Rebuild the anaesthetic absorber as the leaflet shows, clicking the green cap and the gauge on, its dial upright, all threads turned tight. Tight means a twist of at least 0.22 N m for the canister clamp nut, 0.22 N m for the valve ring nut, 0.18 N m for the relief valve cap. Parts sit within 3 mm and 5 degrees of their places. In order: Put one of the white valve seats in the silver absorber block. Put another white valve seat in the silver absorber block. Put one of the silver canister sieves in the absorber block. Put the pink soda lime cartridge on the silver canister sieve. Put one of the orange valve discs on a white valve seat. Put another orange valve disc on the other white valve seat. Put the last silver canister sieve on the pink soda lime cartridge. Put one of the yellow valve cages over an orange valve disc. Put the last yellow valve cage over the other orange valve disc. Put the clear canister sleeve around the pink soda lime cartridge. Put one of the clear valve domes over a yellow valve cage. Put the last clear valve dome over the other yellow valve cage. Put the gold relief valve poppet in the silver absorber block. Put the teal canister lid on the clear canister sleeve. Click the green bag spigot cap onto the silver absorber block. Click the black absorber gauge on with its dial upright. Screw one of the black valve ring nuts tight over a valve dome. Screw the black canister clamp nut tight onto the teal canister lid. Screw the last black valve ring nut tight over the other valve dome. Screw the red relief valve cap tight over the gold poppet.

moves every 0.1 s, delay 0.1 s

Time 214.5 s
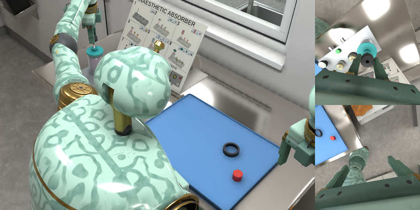C541 R582662372500600501555501416110e584634306 L437701580501600500502500600035e425667512

L500501499
L501503498500500499500
L500504498
L499505499
L500505499
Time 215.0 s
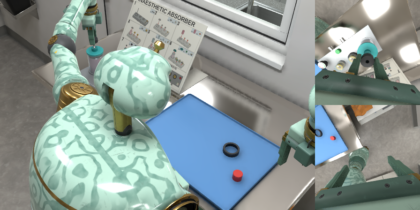C541 R582662372500600501555501416110e584634306 L437703580502600500502500600035e423667511

L500505500
L500505500
L500505500
L500505499
L500505499
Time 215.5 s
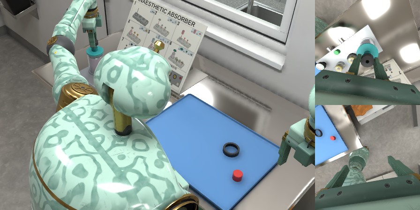C541 R582662372500600501555501416110e584634306 L437706580502600500502500600035e422668511

L500504500
L500503500
hold
hold
L501502500500522500500
